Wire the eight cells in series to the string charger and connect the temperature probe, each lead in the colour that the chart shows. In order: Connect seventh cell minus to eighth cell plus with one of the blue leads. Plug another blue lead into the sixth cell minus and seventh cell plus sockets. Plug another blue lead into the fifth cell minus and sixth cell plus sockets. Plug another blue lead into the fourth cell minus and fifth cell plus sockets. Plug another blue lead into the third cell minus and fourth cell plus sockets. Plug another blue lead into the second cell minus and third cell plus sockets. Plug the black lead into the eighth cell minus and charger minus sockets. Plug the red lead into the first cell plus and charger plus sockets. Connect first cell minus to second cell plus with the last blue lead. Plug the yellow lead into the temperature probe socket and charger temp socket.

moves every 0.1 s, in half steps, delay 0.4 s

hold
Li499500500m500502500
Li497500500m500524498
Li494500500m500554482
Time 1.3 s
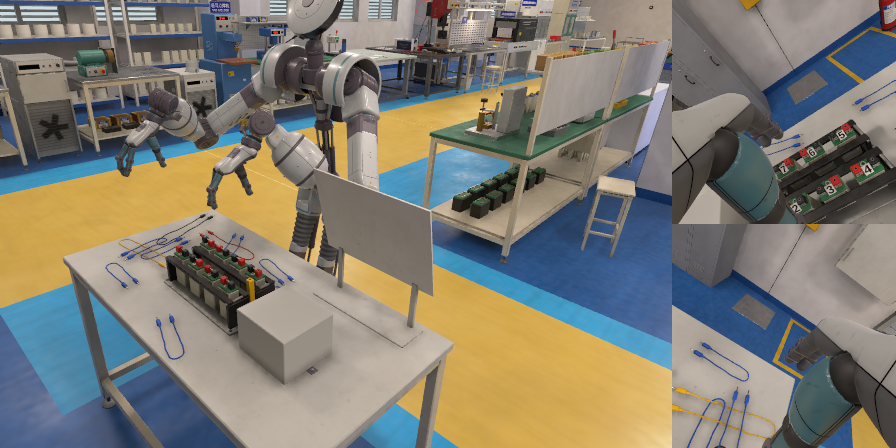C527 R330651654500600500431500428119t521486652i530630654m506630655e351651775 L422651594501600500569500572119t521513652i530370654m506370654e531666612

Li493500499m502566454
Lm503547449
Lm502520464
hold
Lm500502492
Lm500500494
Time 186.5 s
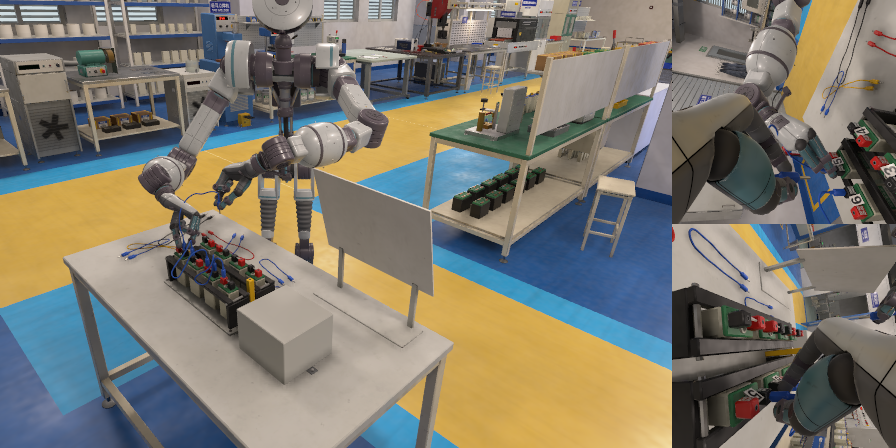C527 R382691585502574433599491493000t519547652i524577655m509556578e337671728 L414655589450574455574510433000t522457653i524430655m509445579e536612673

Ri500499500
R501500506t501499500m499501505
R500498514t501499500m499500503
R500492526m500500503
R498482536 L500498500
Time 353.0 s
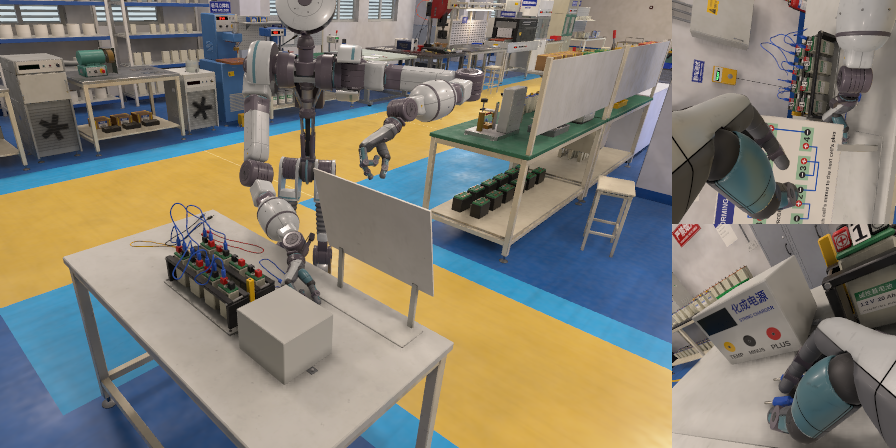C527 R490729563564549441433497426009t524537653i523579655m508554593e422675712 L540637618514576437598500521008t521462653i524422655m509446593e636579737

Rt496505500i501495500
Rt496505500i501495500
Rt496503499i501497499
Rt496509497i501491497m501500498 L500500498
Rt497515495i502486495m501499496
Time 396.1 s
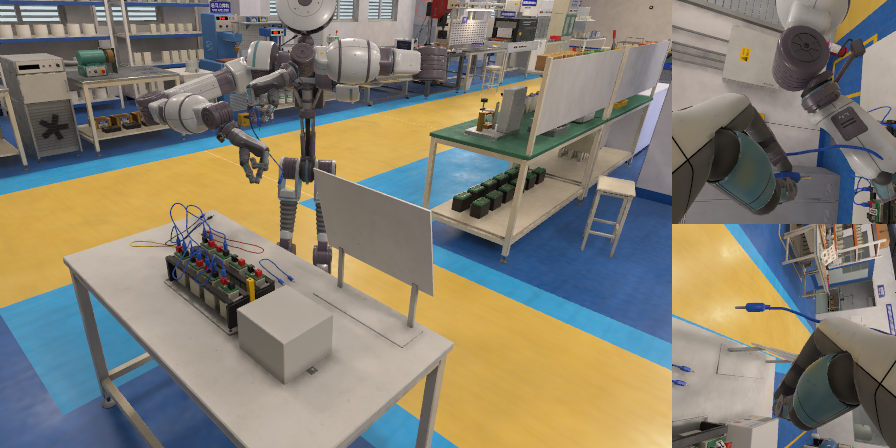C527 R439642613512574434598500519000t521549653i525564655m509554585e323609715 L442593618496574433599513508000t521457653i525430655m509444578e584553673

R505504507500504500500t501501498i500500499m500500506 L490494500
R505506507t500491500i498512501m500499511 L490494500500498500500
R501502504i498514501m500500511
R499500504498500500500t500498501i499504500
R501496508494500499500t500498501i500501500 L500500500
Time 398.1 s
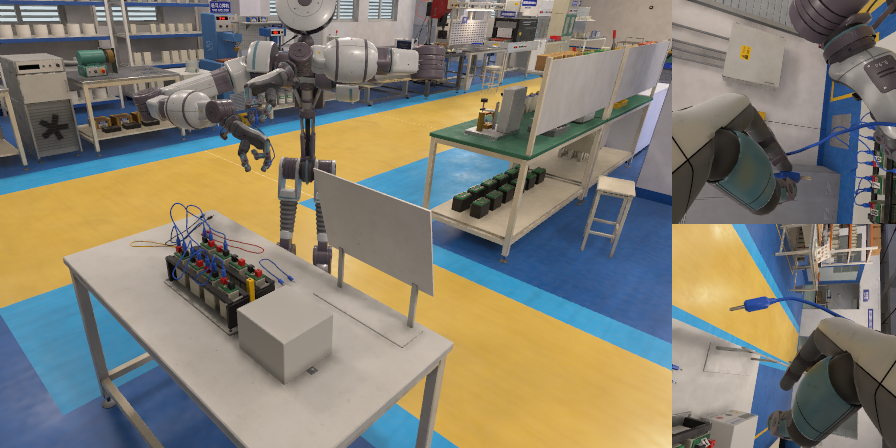C527 R437637628513562423599500517017t521532653i523584655m509555593e314609729 L441592618497574433599513509000t521457653i525430655m509444578e582553672

hold
hold
hold
hold
hold
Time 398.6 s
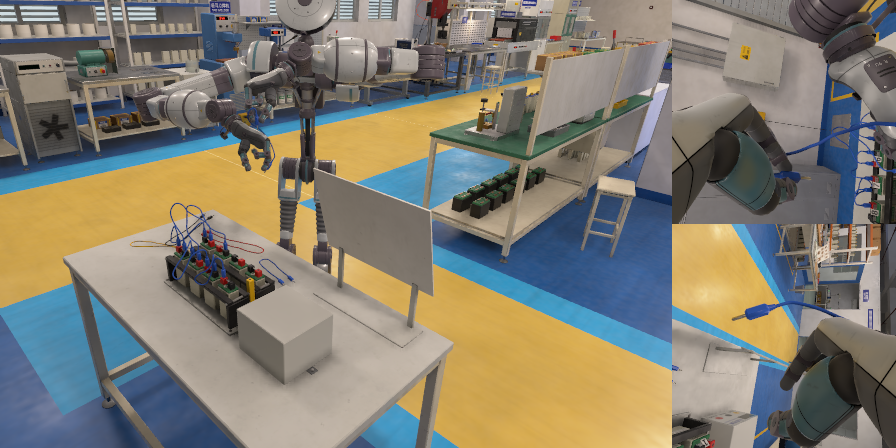C527 R437636628513562423599500517017t521532653i523584655m509555593e314609729 L441592618497574433599513509000t521457653i525430655m509444578e582553672

hold
hold
hold
hold
hold
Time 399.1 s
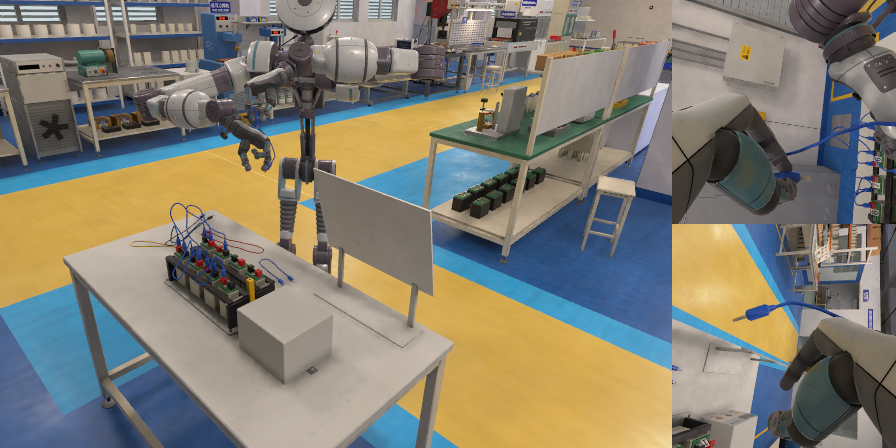C527 R437636628513562423599500517017t521532653i523584655m509555593e314609729 L441592618497574433599513509000t521457653i525430655m509444578e582553672

hold
hold
hold
hold
hold
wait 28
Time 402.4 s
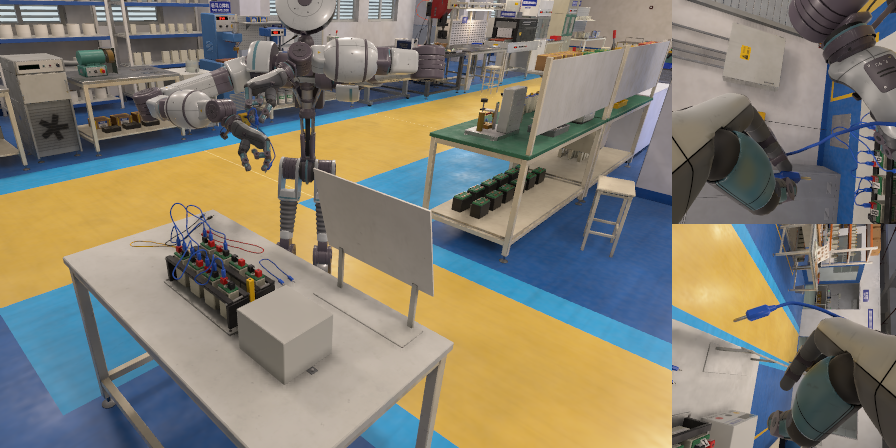C527 R437636628513562423599500517017t521532653i523584655m509555593e314609729 L441592618497574433599513509000t521457653i525430655m509444578e582553672

hold
hold
hold
hold
hold
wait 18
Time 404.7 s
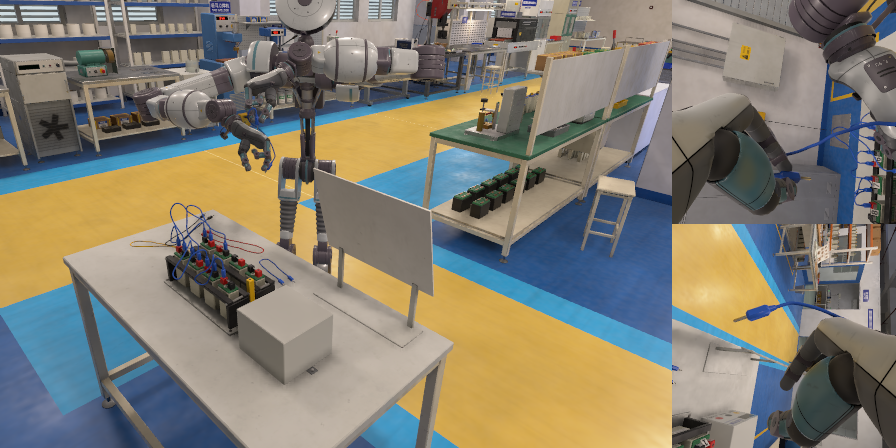C527 R437636628513562423599500517017t521532653i523584655m509555593e314609729 L441592618497574433599513509000t521457653i525430655m509444578e582553672

hold
hold
hold
hold
hold
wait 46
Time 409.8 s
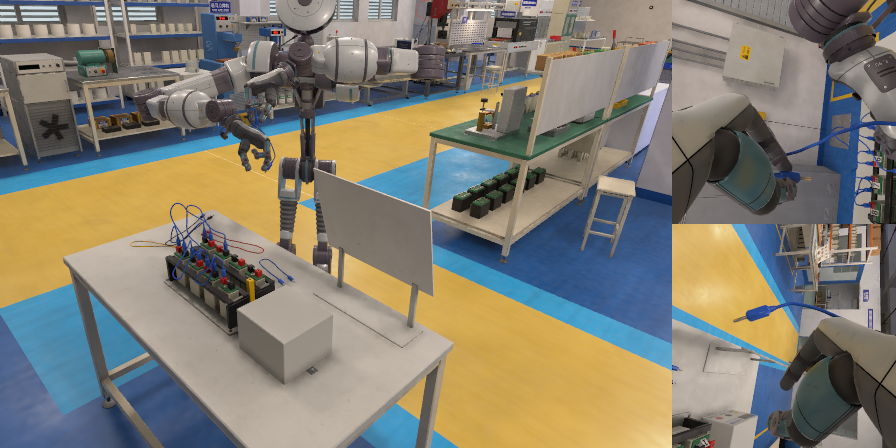C527 R437636628513562423599500517017t521532653i523584655m509555593e314609729 L441592618497574433599513509000t521457653i525430655m509444578e582553672

hold
hold
hold
hold
hold
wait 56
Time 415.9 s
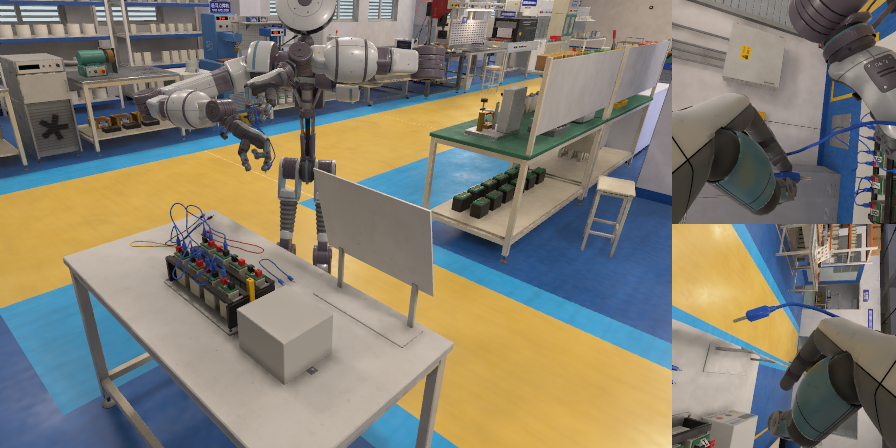C527 R437636628513562423599500517017t521532653i523584655m509555593e314609729 L441592618497574433599513509000t521457653i525430655m509444578e582553672

hold
hold
hold
hold
hold
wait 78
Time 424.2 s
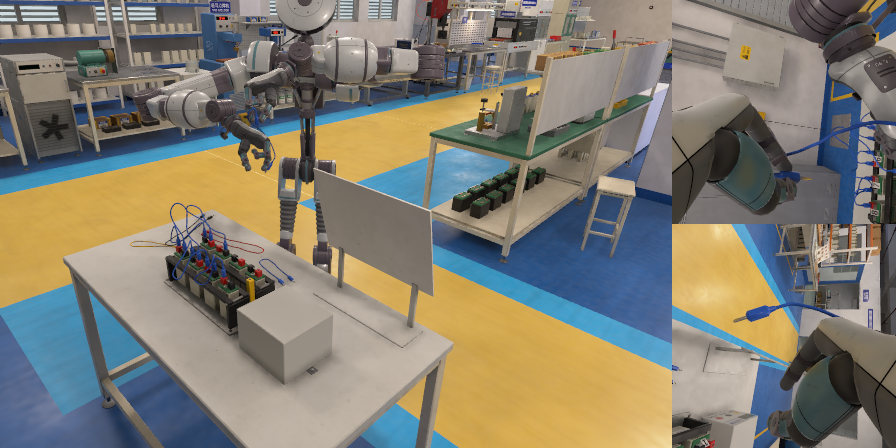C527 R437636628513562423599500517017t521532653i523584655m509555593e314609729 L441592618497574433599513509000t521457653i525430655m509444578e582553672

hold
hold
hold
hold
hold
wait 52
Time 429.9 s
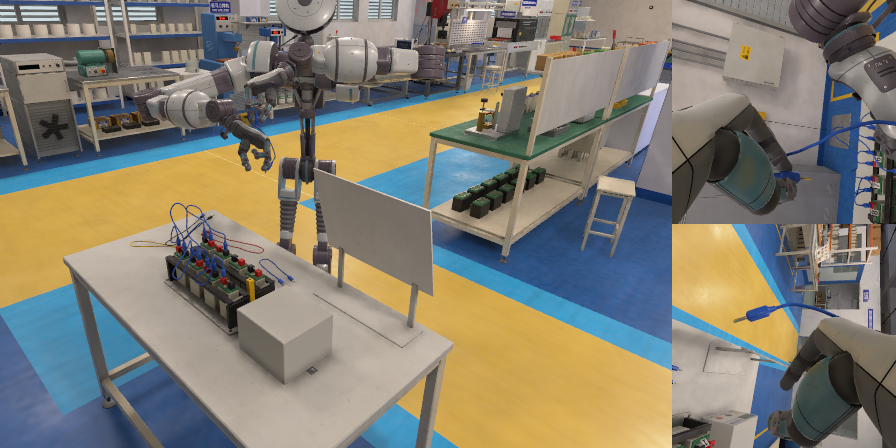C527 R437636628513562423599500517017t521532653i523584655m509555593e314609729 L441592618497574433599513509000t521457653i525430655m509444578e582553672

hold
hold
hold
hold
hold
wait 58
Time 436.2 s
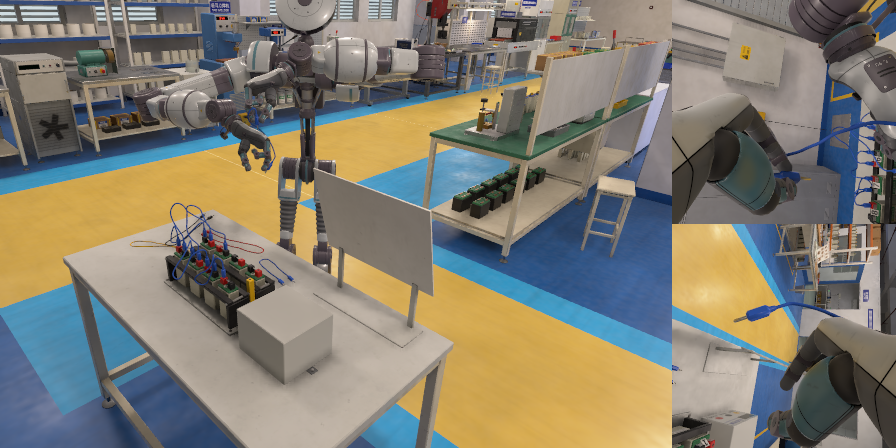C527 R437636628513562423599500517017t521532653i523584655m509555593e314609729 L441592618497574433599513509000t521457653i525430655m509444578e582553672

hold
hold
hold
hold
hold
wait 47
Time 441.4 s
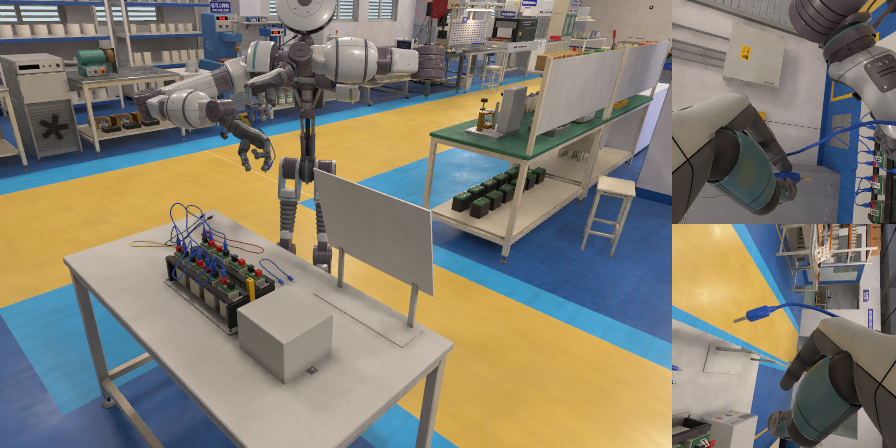C527 R437636628513562423599500517017t521532653i523584655m509555593e314609729 L441592618497574433599513509000t521457653i525430655m509444578e582553672

hold
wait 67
R495500503 L506498501
R489500506 L513498504
R480498511 L525496506
R473498516 L535496510
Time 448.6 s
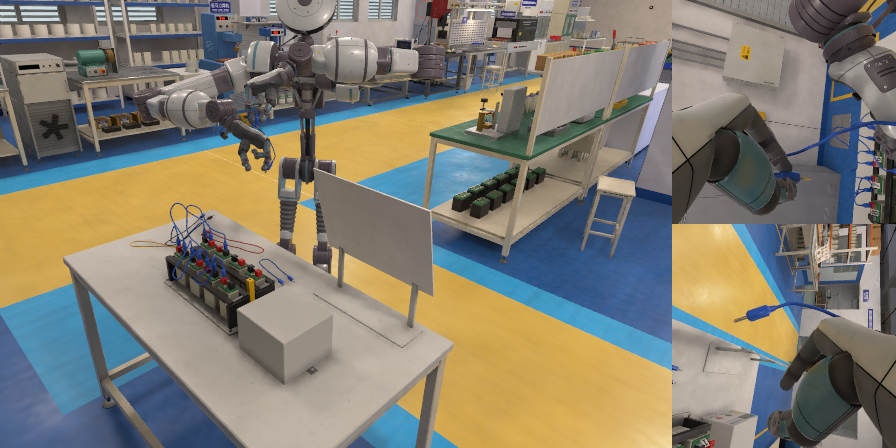C527 R437636628513562423599500517017t521532653i523584655m509555593e314609729 L441592618497574433599513509000t521457653i525430655m509444578e582553672

R468500519 L543494511
R466500521 L545494511
R466500521 L543496507
R468500521 L538496502e532496526
R479502519 L528500488e521496518
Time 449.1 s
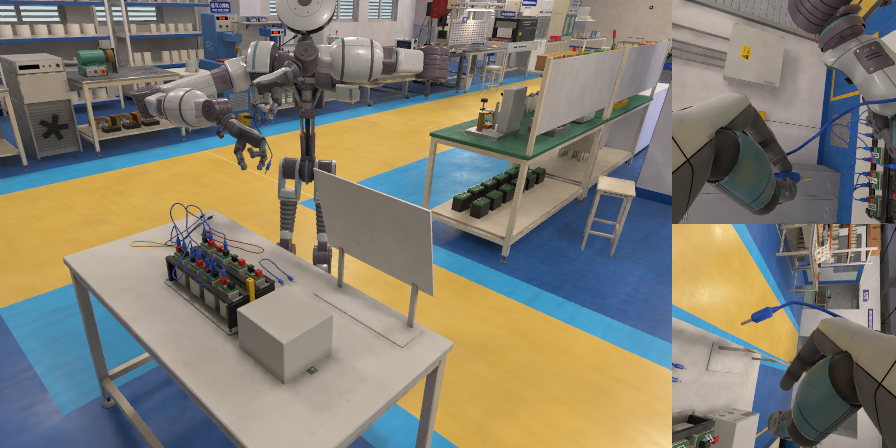C527 R433636631513562423599500517017t521532653i523584655m509555593e311607733 L446591620496574433599513509000t521457653i525430655m509444578e586553675

R489500514 L514500476
R510502502 L500506465
R522502489 L487506465
R529502483 L477506468
R529500483 L470506475
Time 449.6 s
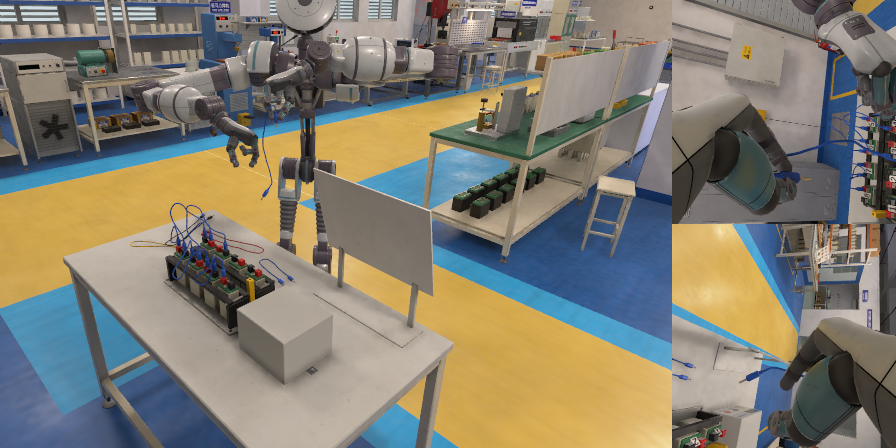C527 R426636635513562422599500517017t521532653i523584655m509555593e306603743 L456590620496574432599513509000t521457653i525430655m509444578e595553682

R524498488 L472504485
R515498492 L483502493
L492500499
hold
hold
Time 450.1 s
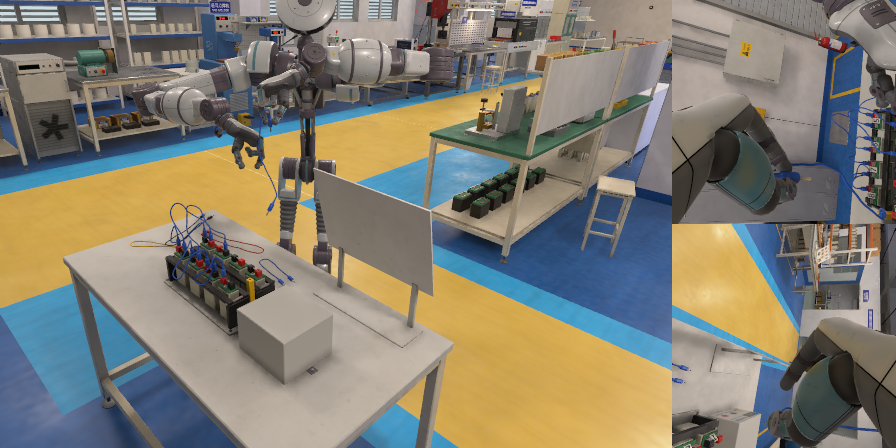C527 R432636633513562423599500517017t521532653i523584655m509555593e309606738 L451592612497574433599513509000t521457653i525430655m509444578e591554678

hold
L500500500
hold
L500498500
hold
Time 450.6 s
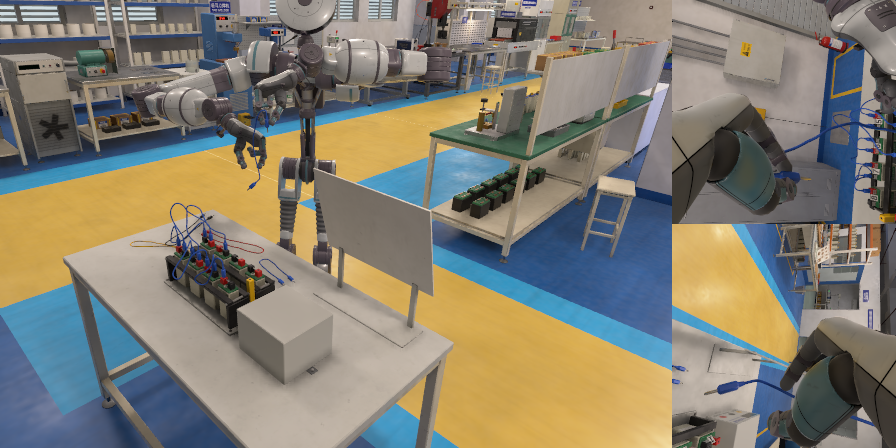C527 R433636633513562423599500517017t521532653i523584655m509555593e310607736 L450592611497574433599513509000t521457653i525430655m509444578e588555676

hold
hold
hold
hold
hold
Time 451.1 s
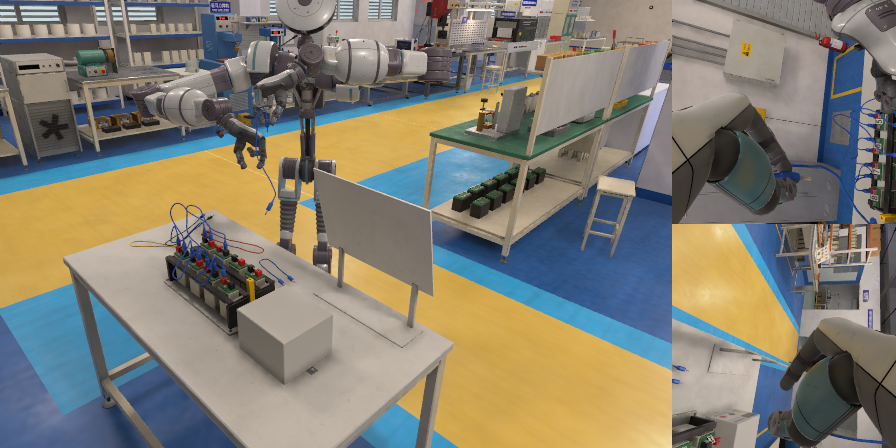C527 R433636633513562423599500517017t521532653i523584655m509555593e310607736 L450592611497574433599513509000t521457653i525430655m509444578e588554676

hold
hold
hold
hold
hold
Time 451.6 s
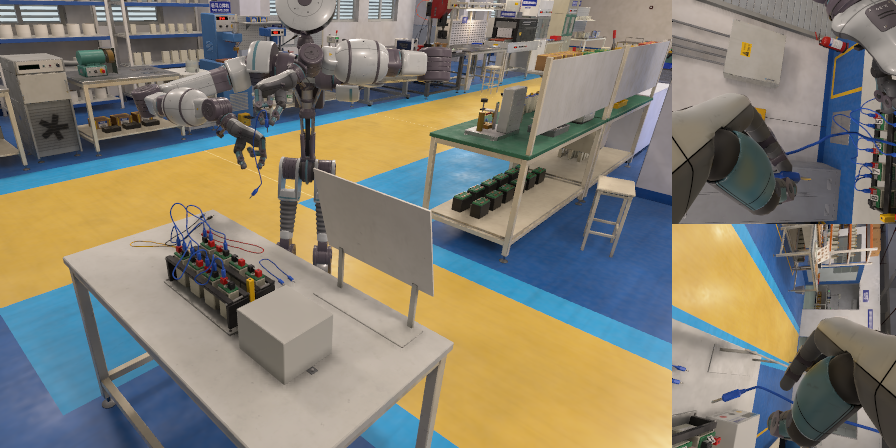C527 R433636632513562423599500517017t521532653i523584655m509555593e310607736 L450592611497574433599513509000t521457653i525430655m509444578e588554676

hold
hold
hold
hold
hold
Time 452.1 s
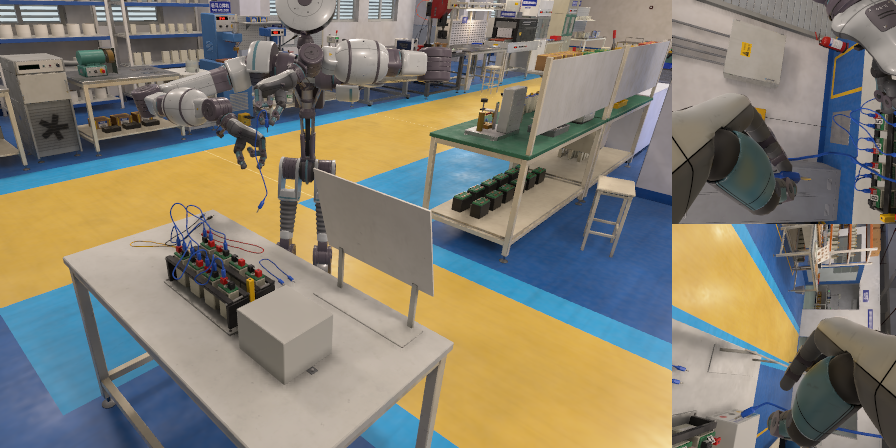C527 R433636632513562423599500517017t521532653i523584655m509555593e310607736 L450592611497574433599513509000t521457653i525430655m509444578e588554676

hold
hold
hold
hold
hold
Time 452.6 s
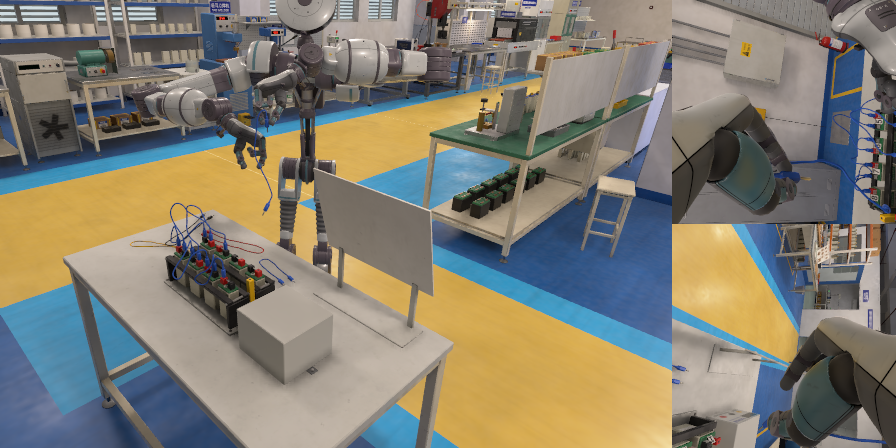C527 R433636633513562423599500517017t521532653i523584655m509555593e310607736 L450592611497574433599513509000t521457653i525430655m509444578e588554676

hold
hold
hold
hold
hold
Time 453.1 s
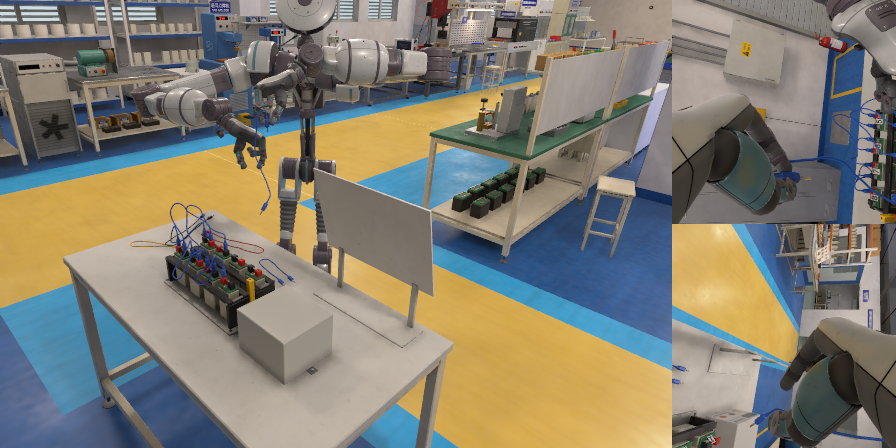C527 R433636633513562423599500517017t521532653i523584655m509555593e310607736 L450592611497574433599513509000t521457653i525430655m509444578e588554676

hold
hold
hold
hold
hold
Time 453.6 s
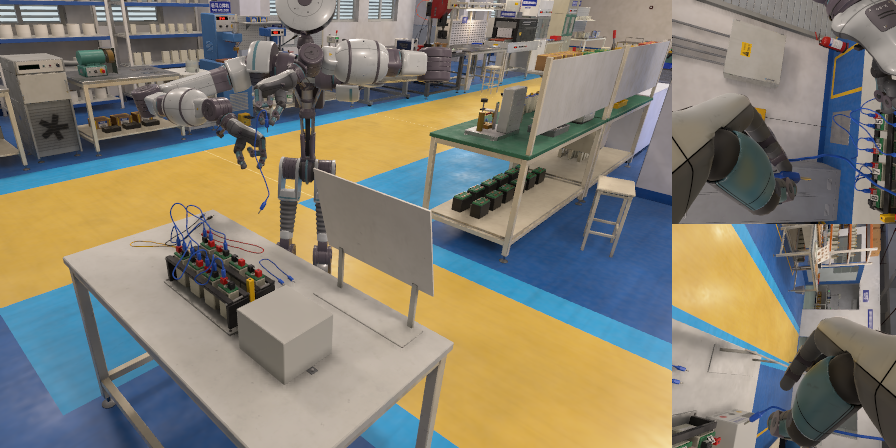C527 R433636633513562423599500517017t521532653i523584655m509555593e310607736 L450592611497574433599513509000t521457653i525430655m509444578e588554676

hold
hold
hold
hold
hold
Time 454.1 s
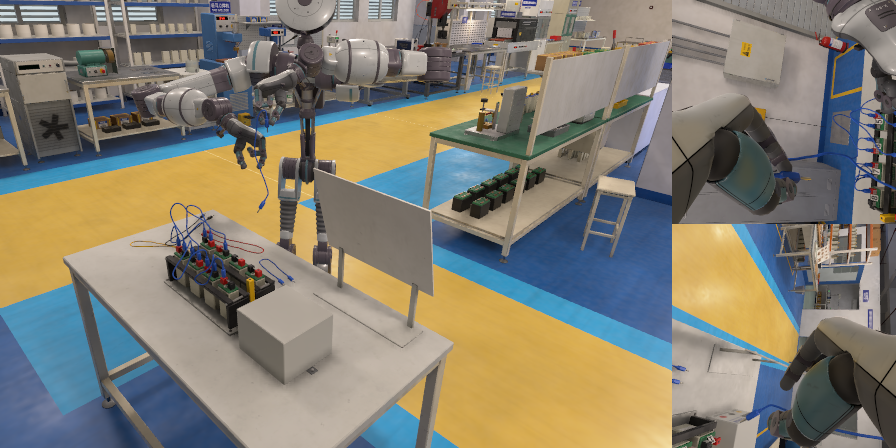C527 R433636633513562423599500517017t521532653i523584655m509555593e310607736 L450592611497574433599513509000t521457653i525430655m509444578e588554676

hold
hold
hold
hold
hold
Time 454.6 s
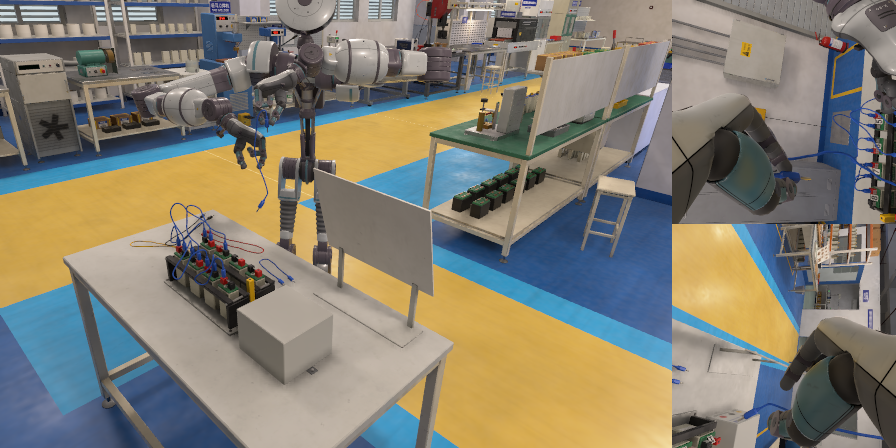C527 R433636633513562423599500517017t521532653i523584655m509555593e310607736 L450592611497574433599513509000t521457653i525430655m509444578e588554676

hold
hold
hold
hold
hold
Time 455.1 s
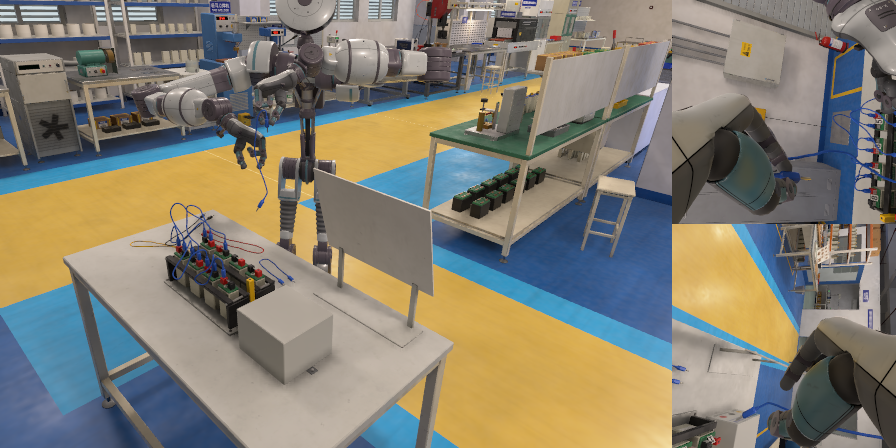C527 R433636633513562423599500517017t521532653i523584655m509555593e310607736 L450592611497574433599513509000t521457653i525430655m509444578e588554676

hold
hold
hold
hold
hold
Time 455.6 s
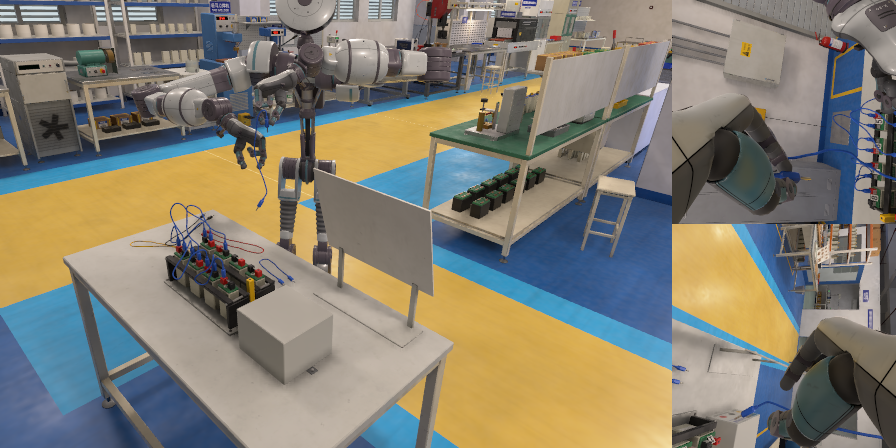C527 R433636633513562423599500517017t521532653i523584655m509555593e310607736 L450592611497574433599513509000t521457653i525430655m509444578e588554676

hold
hold
hold
hold
hold
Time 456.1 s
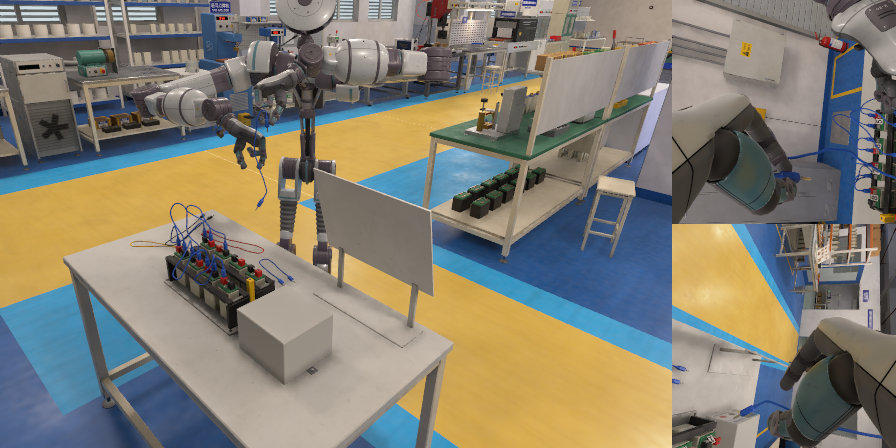C527 R433636633513562423599500517017t521532653i523584655m509555593e310607736 L450592611497574433599513509000t521457653i525430655m509444578e588554676

hold
hold
hold
hold
R502502498501496504500
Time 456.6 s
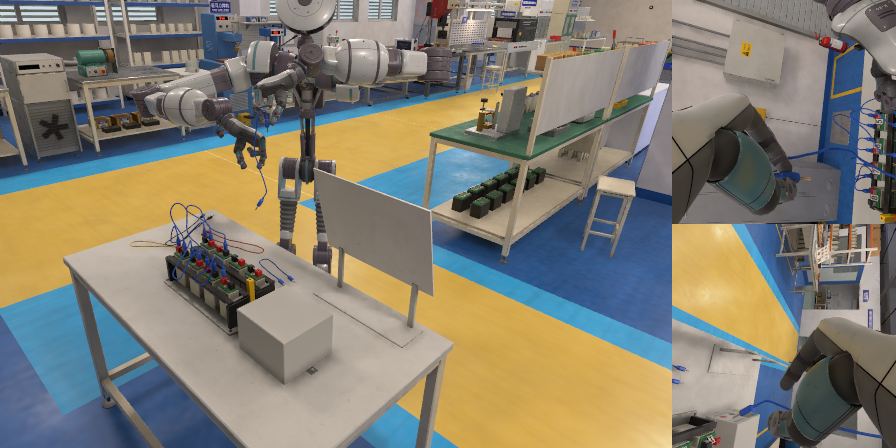C527 R433636633513562423599500517017t521532653i523584655m509555593e310607736 L450592611497574433599513509000t521457653i525430655m509444578e588554676

R505506495500492510500e505490481
R508510491501488518500
R508512487500482526500 L500500498
R511512486501480529500
R509514485501480531500
R510516487503480531500
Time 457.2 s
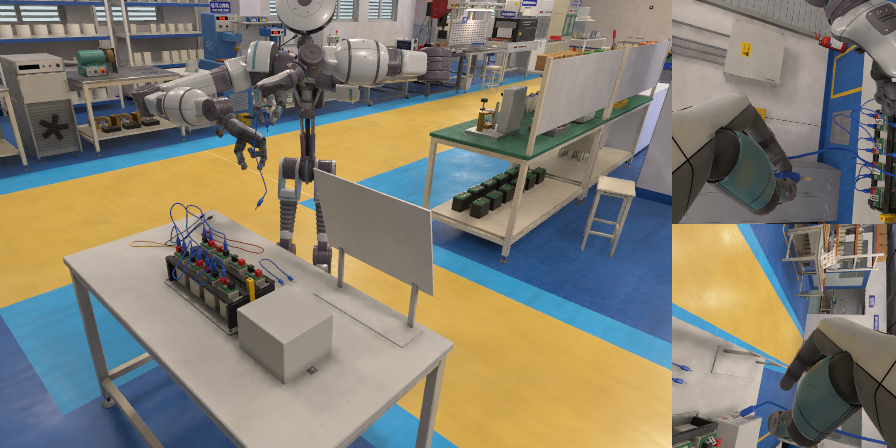C527 R433637632513563423598505521017t521532653i523584655m509555593e311606734 L450592611497574433599513509000t521457653i525430655m509444578e588554676

R510514487501480531500
R510514487501480531500
R510516487503480531500
R511514486503480531500
R511516486501480531500
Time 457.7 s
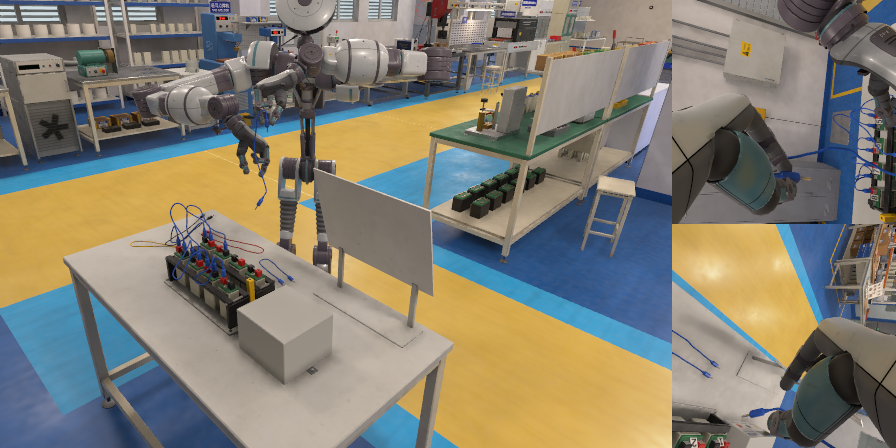C527 R436641629510566425588529538017t521532653i523584655m509555593e317604722 L450592611497574433599513509000t521457653i525430655m509444578e588555676

R511520482502482527500
R512524474502484523500
R513534460502490514500
R513540447501496508500e534506463
R512538449 Le500494502
